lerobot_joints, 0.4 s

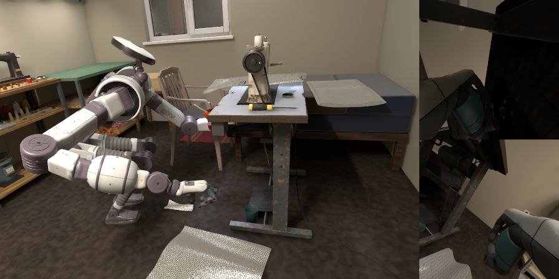R joints -29 58 51 118 45 -8 26, 557 -631 422, 42 -1 -91, 91 -3 42, 0, tips 24 44 133, 27 73 136, 8 54 93. L joints 87 8 -5 62 128 -61 24, 1003 83 677, -23 -73 64, -95 33 3, 8, tips 25 -37 133, 27 -74 136, 9 -56 80. Torso joints 15. Base. Camera 522 -1602 1132, 6 92 -39, 99 -10 -8
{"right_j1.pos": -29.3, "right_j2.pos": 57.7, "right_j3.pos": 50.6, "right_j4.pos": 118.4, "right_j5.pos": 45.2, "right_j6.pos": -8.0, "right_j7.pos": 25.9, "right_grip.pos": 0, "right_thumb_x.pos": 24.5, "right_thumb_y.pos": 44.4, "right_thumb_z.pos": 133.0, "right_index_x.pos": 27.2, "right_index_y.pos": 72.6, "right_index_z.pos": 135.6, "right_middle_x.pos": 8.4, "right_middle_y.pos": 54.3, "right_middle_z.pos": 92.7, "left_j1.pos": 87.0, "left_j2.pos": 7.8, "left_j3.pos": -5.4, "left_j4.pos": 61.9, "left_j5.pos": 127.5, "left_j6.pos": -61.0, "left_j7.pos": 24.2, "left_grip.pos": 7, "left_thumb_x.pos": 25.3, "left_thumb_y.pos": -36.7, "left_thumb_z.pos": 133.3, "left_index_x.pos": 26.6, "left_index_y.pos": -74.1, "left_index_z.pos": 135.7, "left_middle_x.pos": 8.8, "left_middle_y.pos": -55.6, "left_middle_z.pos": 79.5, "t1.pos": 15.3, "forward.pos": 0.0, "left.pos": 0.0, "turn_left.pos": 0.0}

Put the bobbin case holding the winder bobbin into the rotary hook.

{"right_j1.pos": -29.3, "right_j2.pos": 57.7, "right_j3.pos": 50.7, "right_j4.pos": 118.3, "right_j5.pos": 45.2, "right_j6.pos": -7.9, "right_j7.pos": 25.9, "right_grip.pos": 0, "right_thumb_x.pos": 24.6, "right_thumb_y.pos": 45.0, "right_thumb_z.pos": 132.5, "right_index_x.pos": 27.2, "right_index_y.pos": 72.7, "right_index_z.pos": 135.7, "right_middle_x.pos": 8.0, "right_middle_y.pos": 54.6, "right_middle_z.pos": 92.0, "left_j1.pos": 87.5, "left_j2.pos": 7.0, "left_j3.pos": -4.3, "left_j4.pos": 62.5, "left_j5.pos": 128.9, "left_j6.pos": -59.9, "left_j7.pos": 27.2, "left_grip.pos": 0, "left_thumb_x.pos": 25.2, "left_thumb_y.pos": -41.6, "left_thumb_z.pos": 131.8, "left_index_x.pos": 26.9, "left_index_y.pos": -69.3, "left_index_z.pos": 133.6, "left_middle_x.pos": 8.9, "left_middle_y.pos": -54.8, "left_middle_z.pos": 79.2, "t1.pos": 15.3, "forward.pos": -0.1, "left.pos": 0.1, "turn_left.pos": 0.0}
